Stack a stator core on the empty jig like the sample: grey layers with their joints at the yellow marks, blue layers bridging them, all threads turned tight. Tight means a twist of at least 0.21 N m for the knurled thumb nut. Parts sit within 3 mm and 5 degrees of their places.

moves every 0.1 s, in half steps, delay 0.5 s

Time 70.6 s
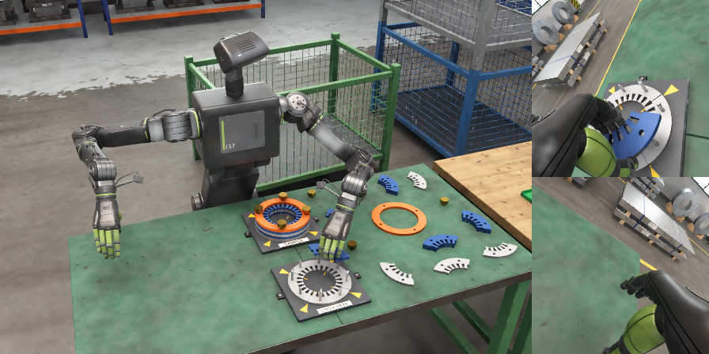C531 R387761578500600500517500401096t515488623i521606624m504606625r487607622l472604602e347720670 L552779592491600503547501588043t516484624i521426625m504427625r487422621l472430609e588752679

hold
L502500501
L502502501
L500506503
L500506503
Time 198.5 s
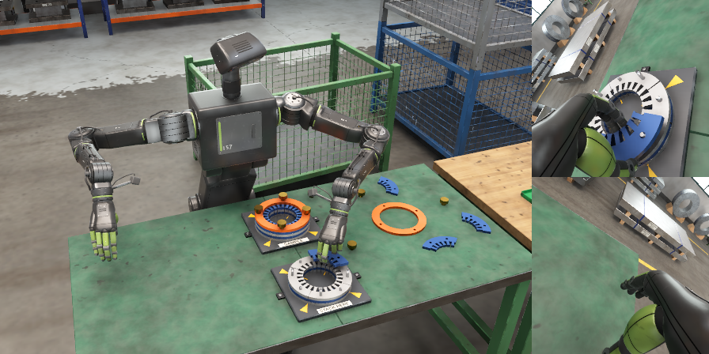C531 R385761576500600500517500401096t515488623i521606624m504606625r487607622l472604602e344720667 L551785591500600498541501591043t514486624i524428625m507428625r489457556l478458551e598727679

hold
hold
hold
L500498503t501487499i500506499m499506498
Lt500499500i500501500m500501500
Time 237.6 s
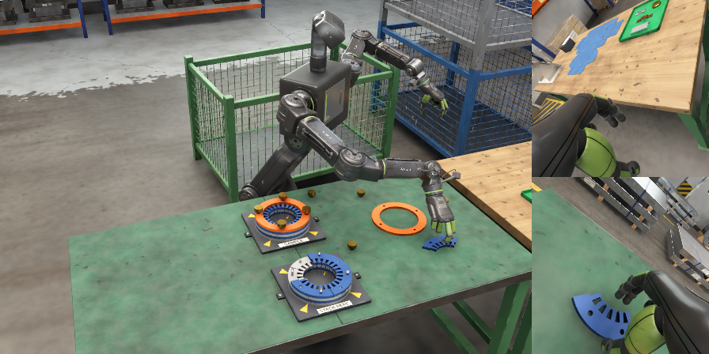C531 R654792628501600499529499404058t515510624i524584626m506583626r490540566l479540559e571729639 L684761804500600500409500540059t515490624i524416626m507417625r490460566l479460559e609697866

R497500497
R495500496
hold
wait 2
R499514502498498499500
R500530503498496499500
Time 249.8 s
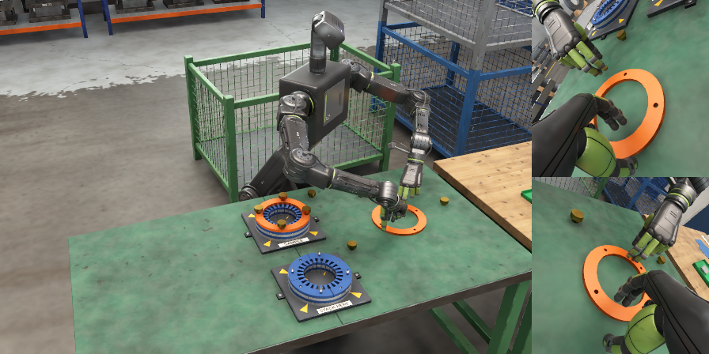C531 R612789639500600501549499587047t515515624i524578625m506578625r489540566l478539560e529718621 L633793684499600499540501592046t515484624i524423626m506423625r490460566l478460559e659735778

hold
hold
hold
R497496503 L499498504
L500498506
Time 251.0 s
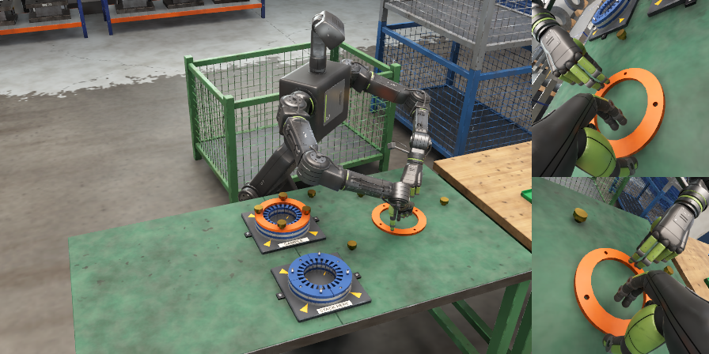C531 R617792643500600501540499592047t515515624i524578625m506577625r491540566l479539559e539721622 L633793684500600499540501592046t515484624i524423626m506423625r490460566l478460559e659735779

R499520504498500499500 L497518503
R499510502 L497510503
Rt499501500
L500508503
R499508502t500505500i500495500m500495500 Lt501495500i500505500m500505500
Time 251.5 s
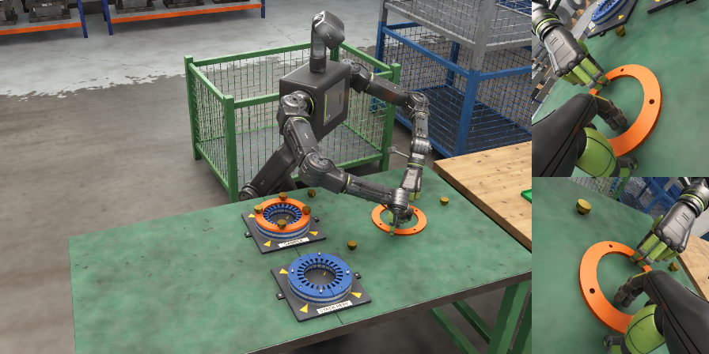C531 R617799643500600501540499592047t515515624i524578625m506577625r491540566l479539559e541724623 L633799684496600499538502592046t515484624i524423626m506423625r490460566l478460559e657739779

hold
Ri500495500m500495500 Lt500495500i500506500m500505500
Rt499505500i500495500m500495500 Lt500495500i500506500m500505500
R497508503503500500500i500495500m500495500 Li500506500
Rt499501500i500495500m500495500 Lt500499500i500501500m500505500
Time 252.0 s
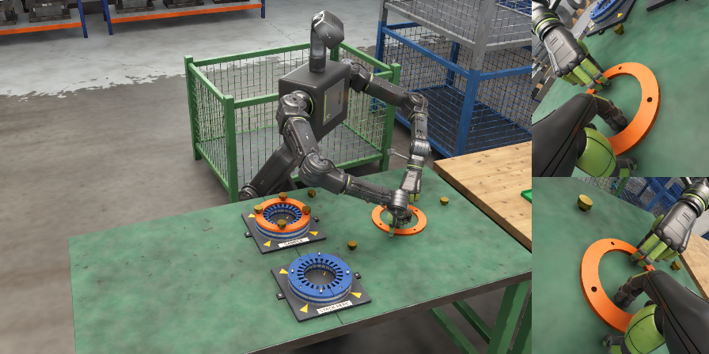C531 R617800643501600500540500592046t516515624i524577625m506576625r490540566l479539559e542724624 L632800684496600500538502592045t515484624i524424626m506424625r490460566l478460559e657739778

Ri500495500m500500499 Lm500504500
Ri500495500m500501500 Lm500505500
Ri500499500m500499500 Lt500493499i499505499m500502499
Rt500513498i499495498m500494498r500500499 Lt501481497i499510498m500507497r500500498l501500498
Rt501525495i498490497m499489496r500500497l501500497 Lt502471493i498515496m499511495r500500497
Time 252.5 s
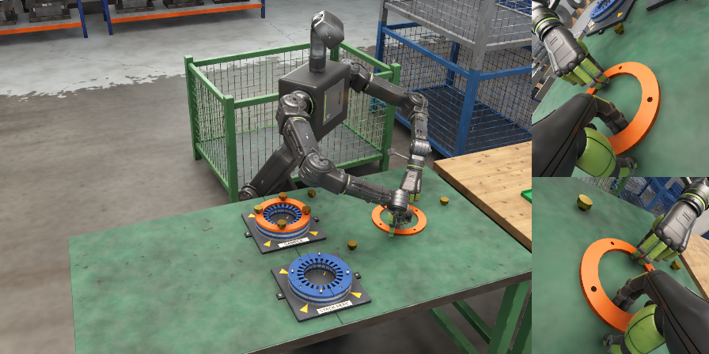C531 R617800643501600500540500592038t516515625i524568625m506569626r491540566l479539559e542724624 L632800684496600500538502592037t515483624i524431626m506432625r490460566l478460559e657739778

Rt502533491i498486495m499486494 Lt503473492i498516495m499512495r500500497l501500497
R496500499t502524493m499487495r500500497 L500500506t502477492i498517495m499514495r500500497
R496490499t502523493i498486496m500486495r500500497l500500498 L500490506i498518495r500500497l500500498
R497476500l500500498 L500474506r500500497l500500498
R497456500i498485495r499500497l501501498 L500456506t502477492m500514494r500500497l500500498
R497438500m499485494r499500497l501501498 L500440506
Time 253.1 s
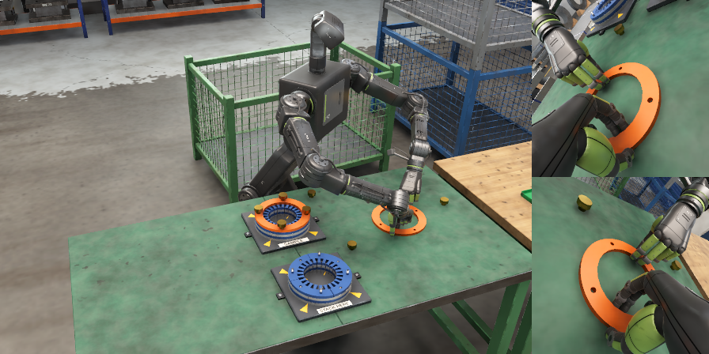C531 R618800643501600501540499592023t516527623i523564625m506566624r491540564l479539557e542725624 L632800683496600499538503592023t515472623i523433625m506435624r490460563l479460557e657739778

R497428500e491464492 L500430506r500499498l500499498
R498424499r500501498l500500498 L500424506
R498424499 L500424506e513458498
R498428499 L502430504r499499499l500499499
R500438497r500501499l500501499 L502438504
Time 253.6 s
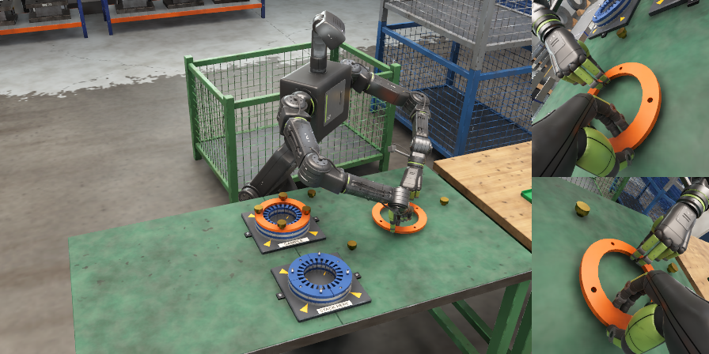C531 R617795643500600501540499592022t516528623i523564625m507566625r490540560l479540554e540723623 L632795683496600500538502592023t515472623i523434626m506436625r490460559l479460554e658737779

R498454499 L500456506
L500474506r500499499l500500499
Rr499501499l500501499
hold
hold
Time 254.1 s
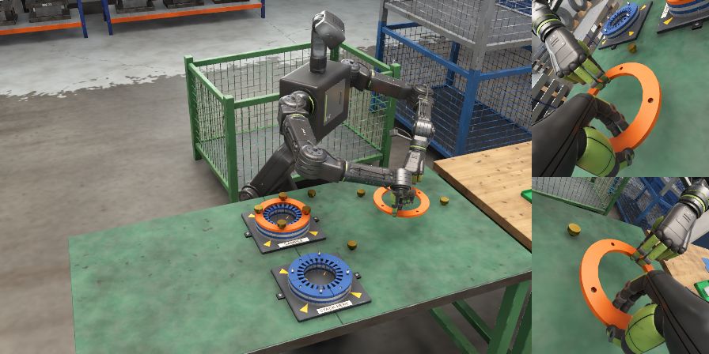C531 R617777643501600501540499592022t516528623i523564625m506566625r490541557l479540552e537714621 L632776684496600499538502592023t515472623i523434626m506436625r490459557l478459552e661727779

R498490499 B500497498
B499490491
B498480481
B498469472
B497460464
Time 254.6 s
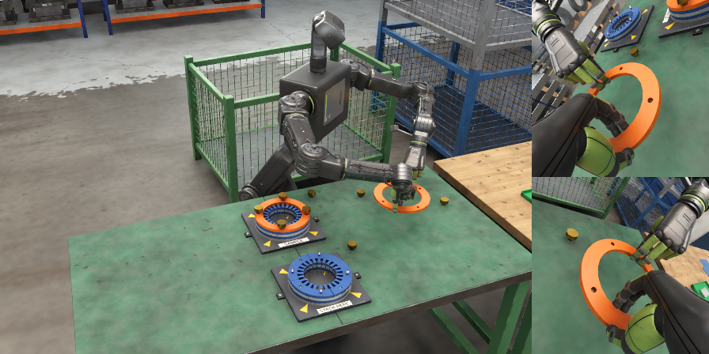C531 R617774643501600501540499592022t516528623i523564625m506566625r490542556l478542551e537713621 L632774684496600499538502592023t515472623i523434626m506436625r490458556l478459551e661726779

B496453457
B495448451
B494444448
B494443448
B494444449
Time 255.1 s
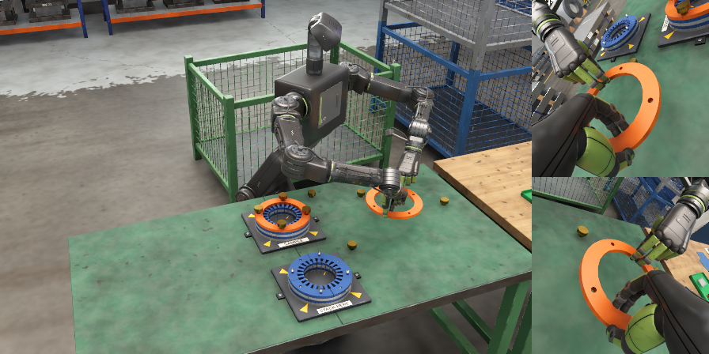C531 R604774632500600501545499589022t516528623i523564625m506566625r490542556l478542551e525713615 L622774671496600499544503590023t515472623i523434626m506436625r490458556l478459551e658726766

B494447451
B495452455
B496458461
B497466469
B498476478
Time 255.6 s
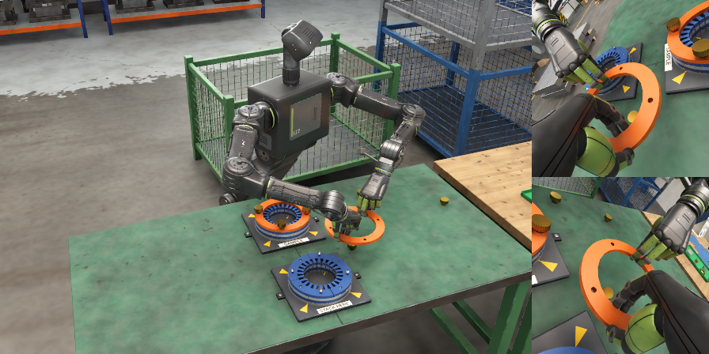C531 R554774597501600501563499577022t516528623i523564625m506566625r490542556l478542551e471713598 L580774632496600501562502578023t515472623i523434626m506436625r490458556l478459551e634726715

B499487487
hold
hold
hold
hold
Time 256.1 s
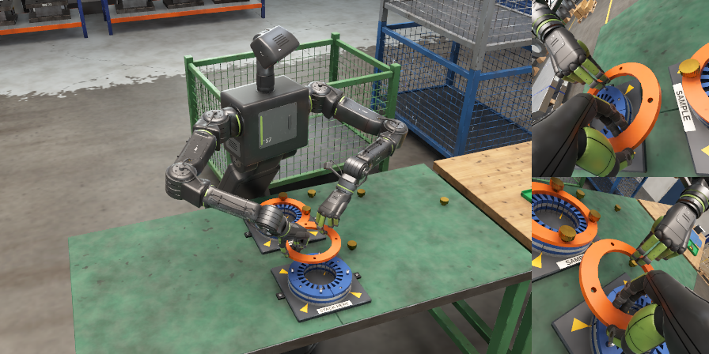C531 R519774581501600501573498568022t516528623i523564625m506566625r490542556l478542551e437713593 L548774612497600501572502569023t515472623i523434626m506436625r490458556l478459551e615726688

hold
hold
hold
hold
hold
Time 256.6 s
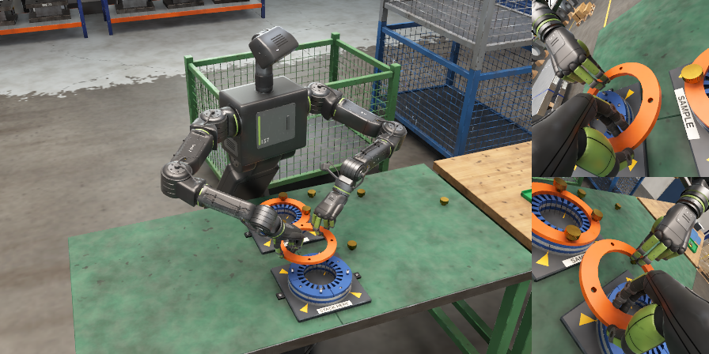C531 R518774581501600501574499568022t516528623i523564625m506566625r490542556l478542551e435713593 L549774612496600501573502568023t515472623i523434626m506436625r490458556l478459551e614726686

R509498487498504499500 L513500482498504499500
R516502466498508499500 L525500458498508499500
R523500449498510499500 L535498441498510499500
R527496444497512497500 L541494432497512497500
R527498444497514497500 L542492430498512496500
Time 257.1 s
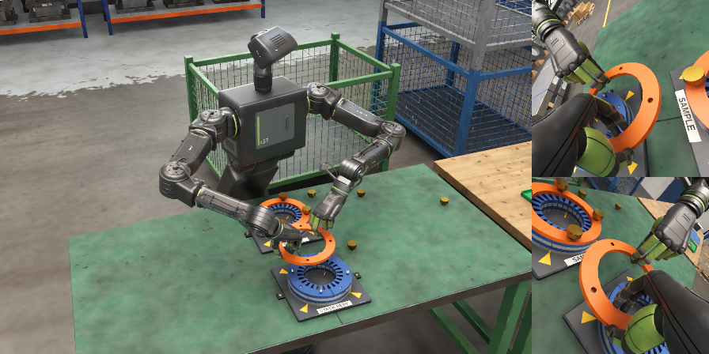C531 R517774581501600501574499567022t516528623i523564625m506566625r490542556l478542551e435713593 L548774611496600501573502568023t515472623i523434626m506436625r490458556l478459551e613726686

R526498449497512497500 L538494438498512496500
R517502462497508497500e538502496 L529500454497510497500
R511506478496506499500 L519504475
R505500491 L511500491
hold
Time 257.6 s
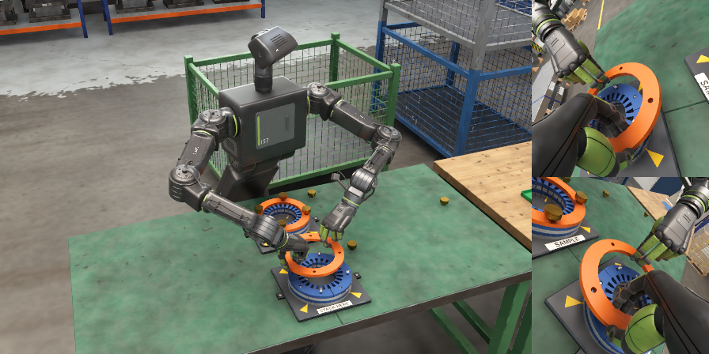C531 R524777568502600500580498560022t516527623i523564625m506566625r490542556l478542551e444716592 L557776595498600501579501561023t515473623i523434626m506436625r490458556l478459551e606727677

hold
R500496500499500502500 L503500505499500502500
R501500498499498504500 L503508505499498504500
L505504504499498504500
hold
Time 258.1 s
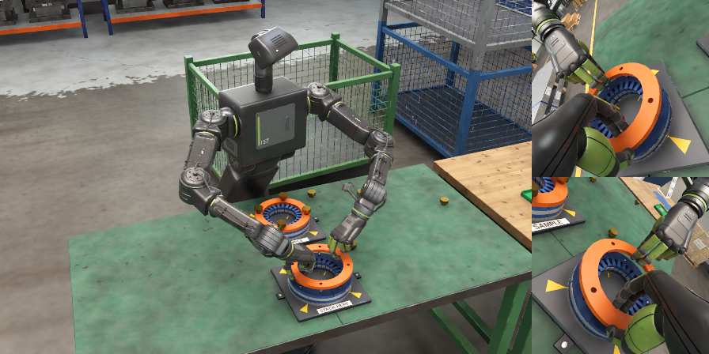C531 R527779562503600499582498557022t516527623i523564625m506566625r490542556l478542551e449716591 L561778587498600500582501557023t515473623i523434626m506436625r490458556l478459551e601728671

L502490504
hold
R497490500
R497494500t501522493i499486495m499484493r500501500 L502494504
R497498500 L502496504t501477492m499514493r500499500
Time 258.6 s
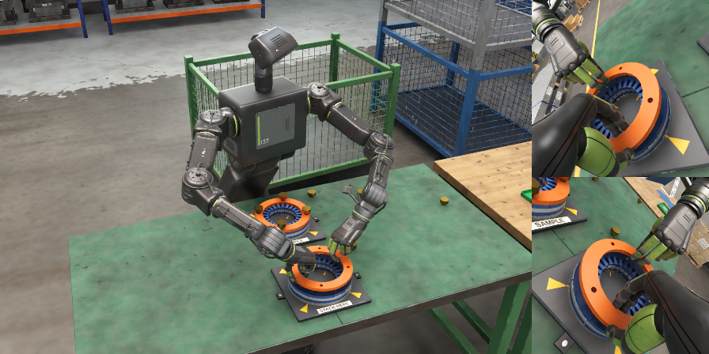C531 R528780561501600499582500558022t516527623i523564625m506566625r490542556l478542551e451717591 L561781587496600500581503558023t515473623i523434626m506436625r490458556l478459551e601730672

R497500500 L502498504
R499500502 L502500504
R499500502 L503502505
R497500503 L505500504
R497500503 L505500504
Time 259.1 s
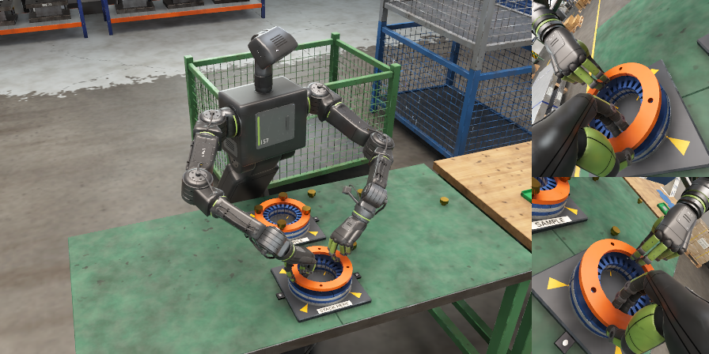C531 R527781561501600498582500558022t516527623i524563625m506566625r490543556l478542551e451717591 L560781587496600500581504558023t515473623i523434626m506436625r490458556l478459551e600730672

R497500500 L502500504
R497500500 L502500504
R497500503 L505500504
hold
hold
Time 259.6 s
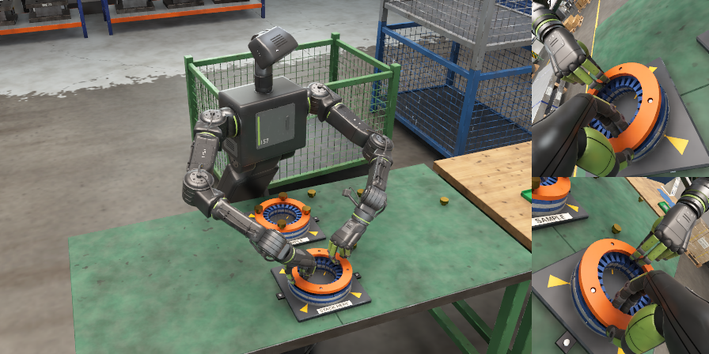C531 R527784561501600498582500557022t516527623i524563625m506565625r490543556l478542550e452719591 L560784587496600500581504558022t515473623i523434626m505436625r490457556l478459551e600732672

R497492500 L502492504
hold
hold
R499496504 L499494504
hold
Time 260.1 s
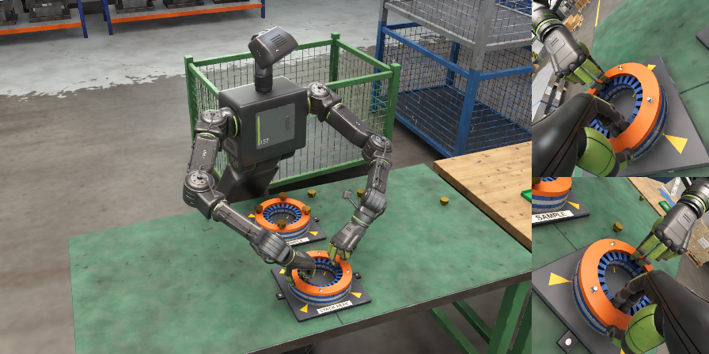C531 R527785561501600498582500557022t516527623i524563625m506565625r490543556l478542550e452720591 L560786587496600500581504558022t515473623i523434626m505436625r490457556l478459551e599732672

hold
hold
R500496503
hold
R499496504
hold
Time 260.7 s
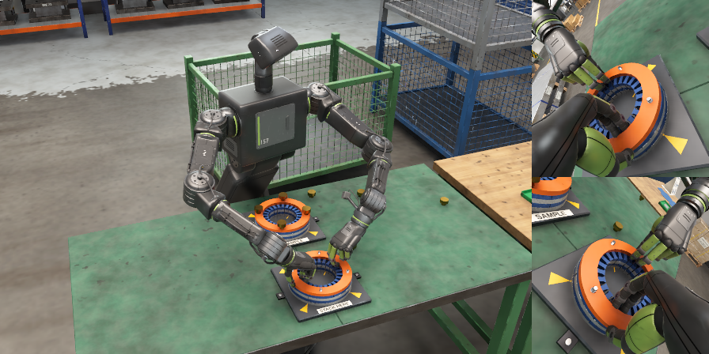C531 R527786561501600498582500557022t516527624i524563625m506565625r490543556l478542550e452720591 L560786587496600500581504558022t515473623i523434626m505436625r490457556l478459551e599733672

Rt502522493i498488496m500486494 Lt501478493i498516494m500513494
R497494503t501511497i499494498m500493497 L502496504t500489498i499508498m500506498
R496490502t500499500i500501500m499500500 L503494505t500501500i500499500m500499500
R497488500t500497500i500502500m499502500 L505492504t500502500i500497500m500498500
Rt500495500i500503500m500503500 Lt500504500i500496500m500496500
Rt500490500i500511500m500510499r500499502l500499502 Lt500511500i500489499m500489499r500501502l500501502
Rt499493501i500512500m500510500r500497504l500499503 Lt500508501m500489500r500503504l500501503
Ri500508500m500506500r500498506l501498506 L500498503i500495499r500502506l501503504
Ri499502500r500500504l501499503 Lm501498500r500501503l501501505
Rr500500502 Li500501500m501500500r500500502
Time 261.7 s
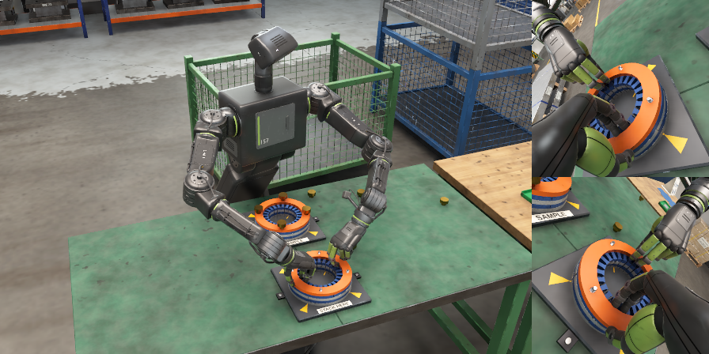C531 R527784561501600498582500557028t516524624i524566625m506568625r490543556l478542550e452719591 L561785587496600499581504558029t515475624i523431626m506433625r490457556l478459551e599732672

Rr500500502l500500502 Lr500500502l500499503
Ll500500502
R499496504r500500502 L500496503r500500502
R499486504r500500502l500500502 L500488503r500500502
R500474503r500500502 L500474503r500500502l501500501
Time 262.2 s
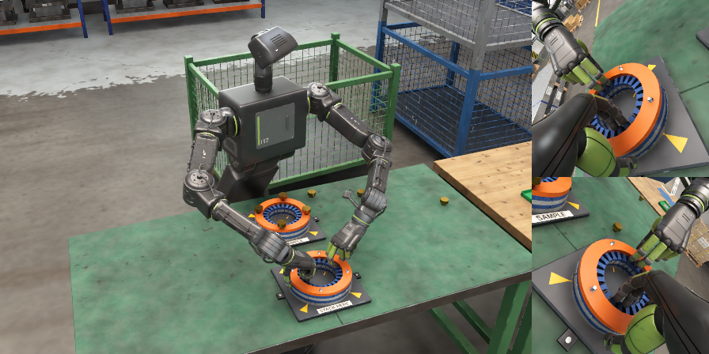C531 R527784561501600498582500557045t515517624i524577625m506577625r490541562l478540556e452719591 L561785587496600499581504558046t515484624i523422625m506423625r490460562l478461557e599732672

R500468503l501500501 L502468504
R502470504 L502470504r500500501
R500478503l501499501 L500478503
hold
R500496503
hold
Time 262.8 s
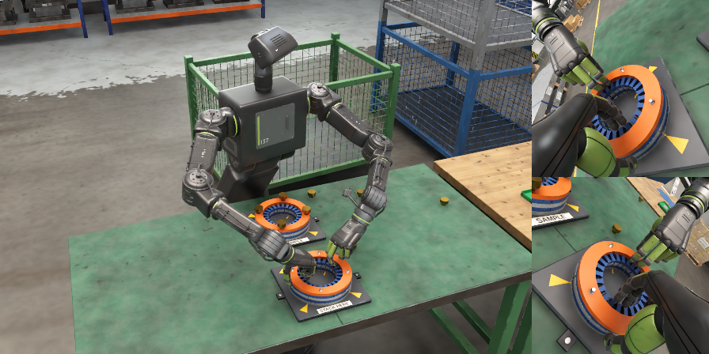C531 R527781561501600498582500557045t515517625i523577625m506577625r490541566l478540559e451718591 L561782587496600499581504558046t515484625i523423625m507423625r490460565l479461559e600731672

hold
hold
hold
R500496506
hold
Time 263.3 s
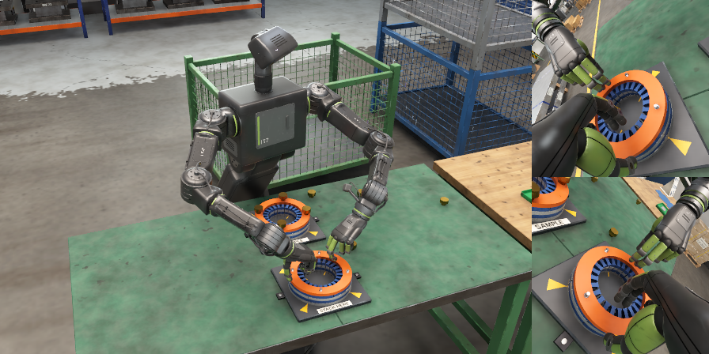C531 R527778561501600498582500557045t515517625i523577625m506577625r490541566l479539560e451717591 L561779587496600499581504558046t515484625i523423625m507423625r490460566l479461560e600729672

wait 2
Lt500501500i500498501m500499500
Lt500508501i500491502m500494501r500500503l500501501
Lt500518501i499485502m499485502r499497528l501502516
Lt500524499i498478499m498477501r496470552l498489539
Lt501520497m498478499r496442548l493456545
Li499489497r498444524l492438524
Lr501465503l495454503
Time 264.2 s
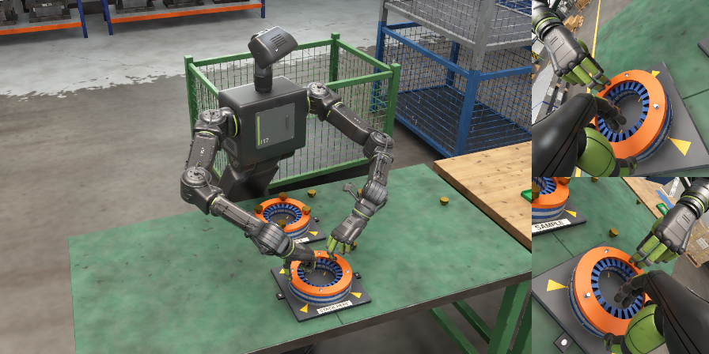C531 R527778561501600498582500557045t515517625i523577625m506577625r490541566l479539560e450716591 L561779587496600499581504558048t515484625i523421626m507422625r490460566l479461560e600729672

Lr501484498l499476493
Ll500491496
Ll500495497
hold
R489496504500506500500 L511498515500494500500t500499501i499500500m500501500r500501500l500499500
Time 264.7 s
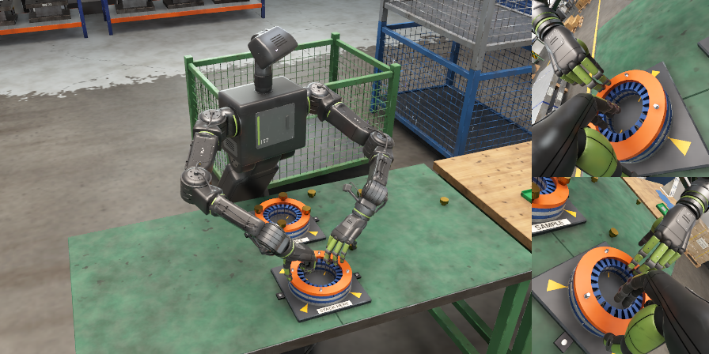C531 R527778561501600498582500557045t515517625i523577625m506577625r490541566l479539560e450716591 L561779587496600499581503558096t515512623i521396625m504394625r487400623l472405607e600729672

R468492507500518500500 L529500531500486500500
R451488511501530498500 L550502549500478500500t500497501i500502500m500503500r500503500l500501500
R441484513501536498500e417482516 L567502563500470500500t500497501l500501501e561498574
R439484513500538500500 L576502571500466500500i500501501m500501500r500504500l500502501e561494585
R440484511500538500500 L579504574502464501500t500491502i500505501m500503500e555494590
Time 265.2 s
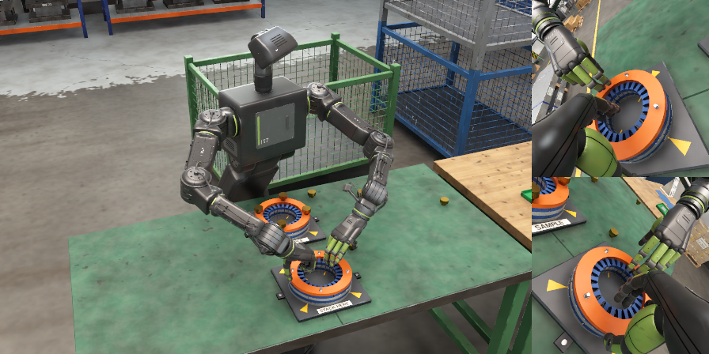C531 R527778561501600498582500557045t515517625i523577625m506577625r490541566l479539560e450716591 L561779587496600499581504559096t515512623i521396625m504394625r487393622l472398604e600729672

R438486510503536500500 L581508575502464501500t500496501i500504501m500505500r500503500
R437486509503536500500 L580504572500466500500t500497500i500503500r500503500
R438486510502538501500 L579504571501466498500t500495501i500503500m500501500r500504500l500504502
R438486510502538501500 L577504572503464500500t500498499m500503500l500499500
R438486510500536500500 L579506574502464501500t500498499i500503500m500505500r500504500l501505502
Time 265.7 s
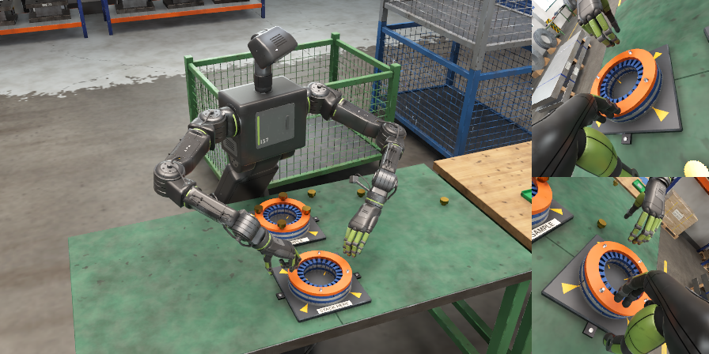C531 R512775563502600498596499530045t515517625i523577625m506577625r490541566l479539560e430713595 L577780603497600499563503578096t515509624i521398625m504396625r487398622l472399604e615729689

R440486509500536500500 L579504574500466500500
R440486509502536501500 L577504572501466498500t499497500i500503500m500505500r500504500l500506503e507480580
R438486510502536501500 L579504571501464498500t500493501m500502500r500503500e504474575
R438486510500538500500 L580506572500464500500t500485501i500506501m500503500r500504500l500504502
R438488510500538500500 L579506574502466501500t500497500i500503500m499504500r500503500
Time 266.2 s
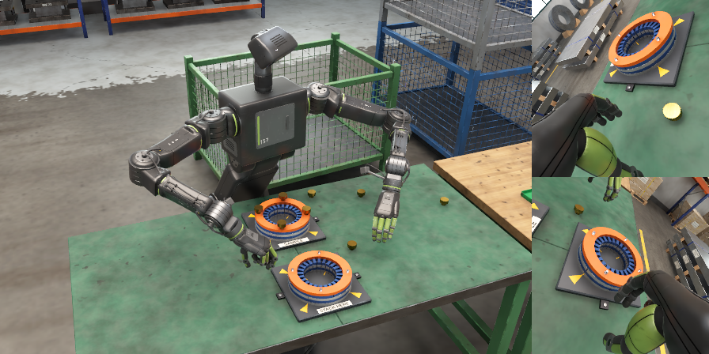C531 R493771565501600499600498491045t515517625i523577625m506577625r490541566l479539560e407709607 L602782624498600500530501595082t516501625i521405626m504403625r487404622l472401605e625727721

R438486507502536501500 L577504572501466498500t500497500i500502500m500503500r500504500l501503501
R438486507502536501500 L577506572501464498500t500503499i500500499m500504500r500503500
R438486510502538501500 L579506571500464500500t500499499i500502499m500505500r500505500l500504501
R438486510500538500500 L577506572500464500500i500503499l500503500
R437486509500536500500 L579504574501466498500t500497500i500505500m500505500r500504500l500504500
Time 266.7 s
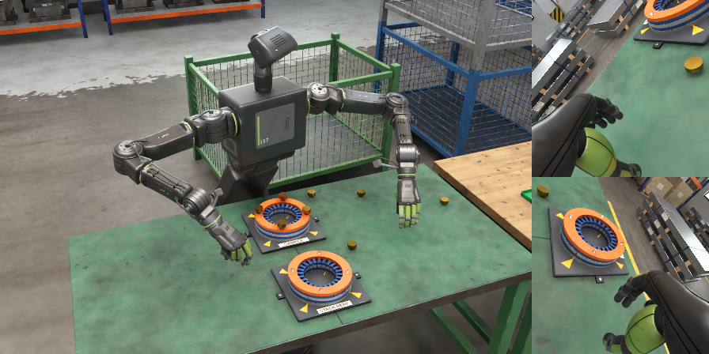C531 R476768568501600499590498456045t515517625i523577625m506577625r490541566l479539560e393708622 L624783644498600500496500600066t515491625i521411626m504409625r487409622l472409608e626721742

R437488509502536501500e477508551 L579504574501466498500t500495500m500501500e492488522
R438488507502538501500 L577504572501464498500t500487499i500507500m500503499r500504500l500503500e488480532
R440486509502538501500 L576504571500464500500t500497500i500503500m500502500
R442486508502534501500 L577504570498466499500t500490499i500507500m500506500r500504500l500504500
R449490506500528500500 L573506569501468498500t500499500i500502500m500500501
